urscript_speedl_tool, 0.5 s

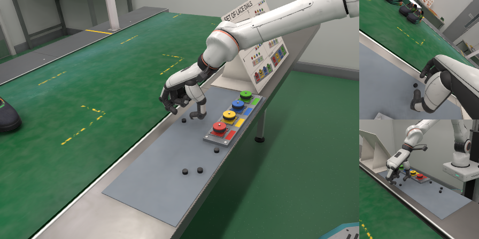R -19 534 835, 1 100 0, -86 1 52, 27, tips 23 32 154, 23 100 157, 9 61 105, -14 57 94, -31 56 84. Camera 551, -3 55 84, 100 6 0

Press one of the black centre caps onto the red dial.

speedl(in_tool([0.003, 0.000, 0.004, 0.00, 0.01, 0.00]), a=5)
rq_move(204)
set_thumb([0.000, 0.000, 0.000])
set_index([0.000, 0.000, 0.000])
set_middle([0.000, 0.000, 0.000])
set_ring([0.000, 0.000, 0.000])
set_little([0.000, 0.000, 0.000])
